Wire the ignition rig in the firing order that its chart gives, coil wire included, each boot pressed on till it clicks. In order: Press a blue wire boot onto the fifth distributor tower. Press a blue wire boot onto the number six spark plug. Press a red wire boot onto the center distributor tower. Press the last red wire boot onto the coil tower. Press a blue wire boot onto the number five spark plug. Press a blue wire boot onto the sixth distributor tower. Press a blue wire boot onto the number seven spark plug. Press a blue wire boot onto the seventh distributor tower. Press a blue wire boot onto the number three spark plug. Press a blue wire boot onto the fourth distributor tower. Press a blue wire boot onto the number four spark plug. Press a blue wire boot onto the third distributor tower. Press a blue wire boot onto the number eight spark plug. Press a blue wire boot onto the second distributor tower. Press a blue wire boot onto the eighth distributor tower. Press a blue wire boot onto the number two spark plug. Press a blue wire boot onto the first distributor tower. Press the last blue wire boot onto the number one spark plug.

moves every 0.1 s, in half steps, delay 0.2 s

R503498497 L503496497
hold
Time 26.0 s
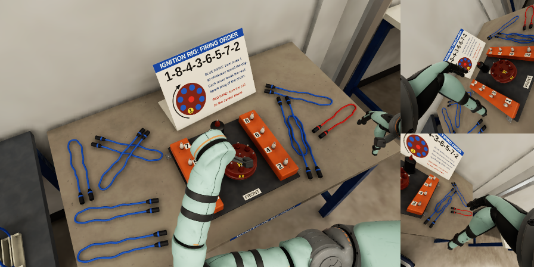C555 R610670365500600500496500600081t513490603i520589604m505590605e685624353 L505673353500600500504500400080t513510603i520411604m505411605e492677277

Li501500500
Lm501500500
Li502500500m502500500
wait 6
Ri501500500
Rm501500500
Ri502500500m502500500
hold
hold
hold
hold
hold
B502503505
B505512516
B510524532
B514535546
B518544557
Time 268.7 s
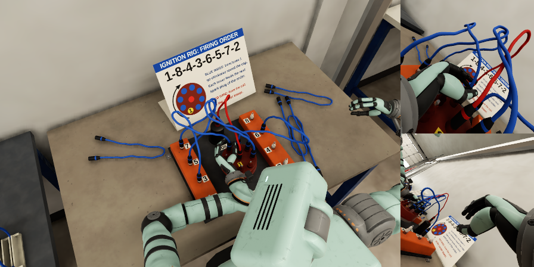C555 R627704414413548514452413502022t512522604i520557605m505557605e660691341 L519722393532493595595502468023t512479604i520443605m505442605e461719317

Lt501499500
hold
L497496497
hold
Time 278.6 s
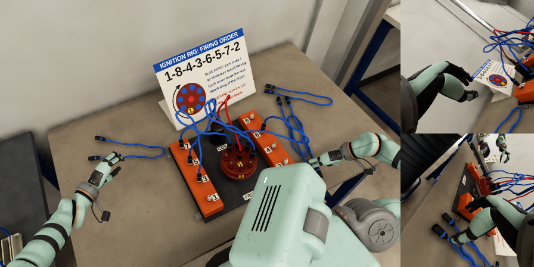C555 R602744382489597523401492487069t513498604i520580605m505580605e668678321 L431702362529566569471575441022t513478605i520443605m505443605e411651258

hold
hold
R500512497
R502526496
R503536495500502500500
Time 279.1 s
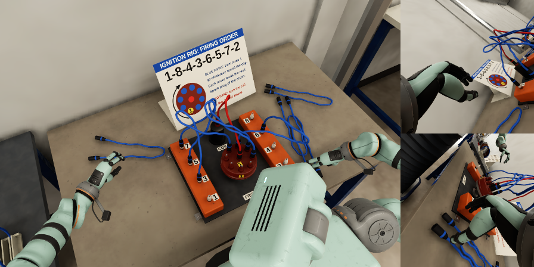C555 R602744382489597523401492487069t513498604i520580605m505580605e668678321 L431702362529566569471575441022t513478605i520443605m505443605e411652258

R503540495
R500538494
R500532497
R500526497
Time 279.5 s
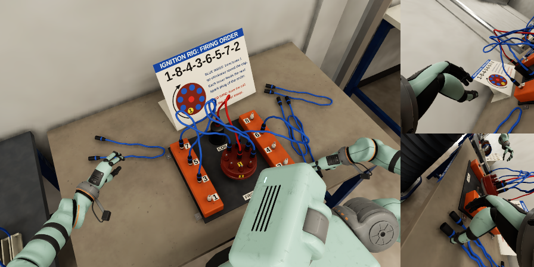C555 R602754381489597523401491488069t513498604i520580605m505580605e667682322 L431702362529566569471575441022t513478605i520443605m505443605e411652258

R500518497
R500508497
hold
hold
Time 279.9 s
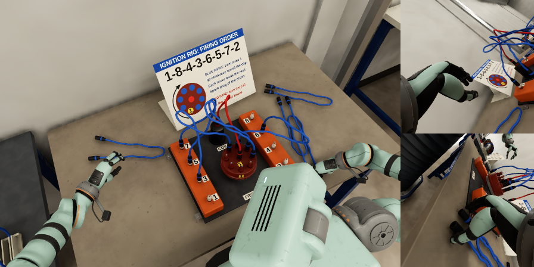C555 R602759381489597523401491488069t513498604i520580605m505580605e667685323 L431702362529566569471575441022t513478605i520443605m505443605e411652258

R502498499t500503500i500498500m500497500
Rt500505500i500495500m500495500
R502498499500500503500t500505500m500495500
Rt500505500i500495500m500495500
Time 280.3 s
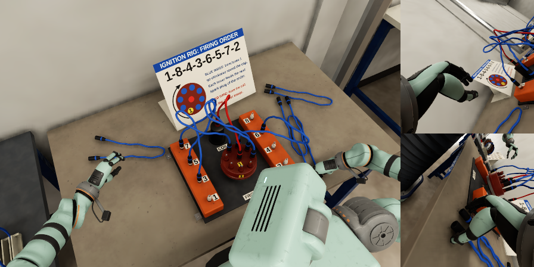C555 R602759381489597523401492488065t512500604i520578605m505577605e667685323 L431702362529566569471575441022t513478605i520443605m505443605e411652258

Rt501506500i500495500m500495500
R499500498500500500500t501506500i500495500m500495500
Rt501506500i500495500m500495500
Rt501506500i500495500m500495500
